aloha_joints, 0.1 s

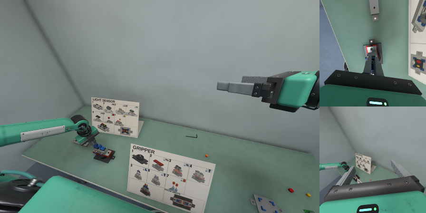R joints 69 38 -21 142 -108 86 45, 436 -102 1507, 64 70 -32, 71 -69 -11, 110. L joints 18 90 -49 109 -101 61 93, 393 550 991, -1 1 -100, 94 -33 -1, 9. Torso joints 836. Base. Head 15 40. Camera 136 25 1637, 74 20 -64, 26 -96 0
[0.311, 1.569, -0.853, 1.904, -1.771, 1.071, 1.621, 0.08, 1.211, 0.655, -0.359, 2.476, -1.878, 1.501, 0.792, 1.00, 0.836, 0.000, 0.000, 0.000, 0.267, 0.690]

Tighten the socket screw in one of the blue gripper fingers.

[0.310, 1.565, -0.848, 1.902, -1.766, 1.071, 1.313, 0.00, 1.211, 0.655, -0.358, 2.476, -1.878, 1.500, 0.792, 1.00, 0.836, 0.000, 0.000, 0.000, 0.267, 0.690]
